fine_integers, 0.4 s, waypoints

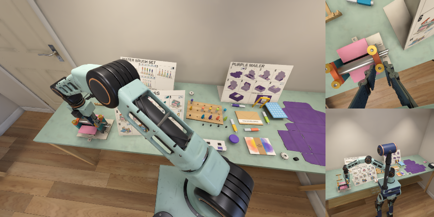R 312 576 133, 0 0 -100, -13 -99 0, 25. Base. Head 6 53. Camera -6 143 754, 60 6 -80, 11 -99 0
31194,57633,13278,-31307,1978,-22,2472,0,0,0,1059,9263

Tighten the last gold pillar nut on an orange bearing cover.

31203,57535,13277,-31316,1824,-20,3572,6,17,-1,1056,9262
